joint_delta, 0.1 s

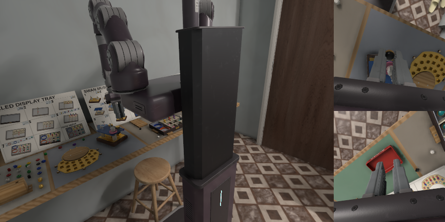R joints 49 18 47 104 1 12 -26, 254 -415 175, 0 0 -100, 41 91 0, 18. L joints -8 40 15 117 -1 25 22, 314 156 172, -30 4 -95, -22 97 11, 17. Torso joints 895. Base. Camera -497 439 497, 76 -54 -36, -61 -79 -7

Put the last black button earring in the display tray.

R506500498498482502517500 L392500504496507494553492 B500500500
